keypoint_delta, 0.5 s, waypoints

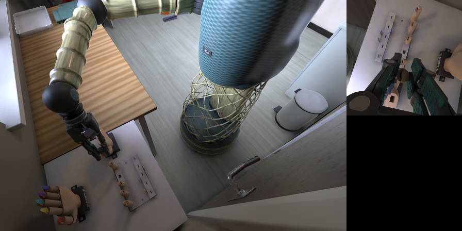R -279 573 198, 20 91 -36, -86 -2 -52, 22. Base. Camera 759, -2 86 52, 100 2 0

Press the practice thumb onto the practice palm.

R487520524483500491521501513 B500500500
